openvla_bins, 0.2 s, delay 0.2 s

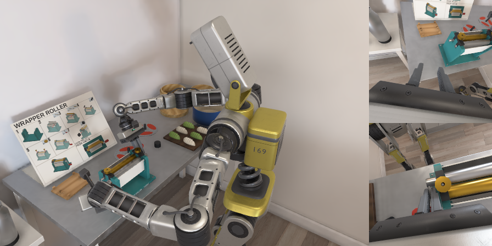R -195 129 1397, 41 89 18, -60 42 -69, 5. L -308 265 1073, -35 30 89, 86 -26 43, 36. Base. Camera 1794, -1 -86 -51

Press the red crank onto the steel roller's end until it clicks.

130 127 131 129 128 126 0 128 128 128 128 128 128 85 128 128 128
